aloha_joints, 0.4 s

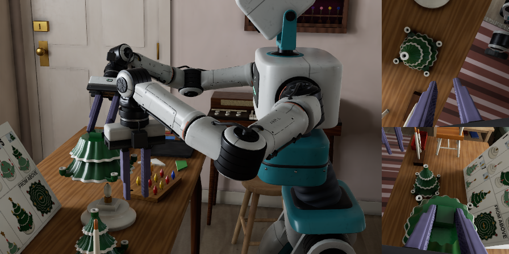R joints 76 16 -54 73 -92 76 -30, 584 56 262, 13 69 -71, 98 -19 0, 38. L joints 78 63 -62 106 -91 108 -23, 433 335 200, 1 0 -100, -90 -44 0, 31. Torso joints 316. Base. Camera 244 1419 689, 6 -96 -29, -100 -6 1
[1.360, 1.102, -1.081, 1.852, -1.582, 1.879, -0.396, 0.25, 1.323, 0.280, -0.946, 1.267, -1.600, 1.322, -0.532, 0.29, 0.316, 0.000, 0.000, 0.000]

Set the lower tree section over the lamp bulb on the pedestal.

[1.360, 1.103, -1.081, 1.854, -1.582, 1.879, -0.395, 0.25, 1.291, 0.242, -0.965, 1.279, -1.578, 1.319, -0.594, 0.22, 0.316, 0.000, 0.000, -0.001]
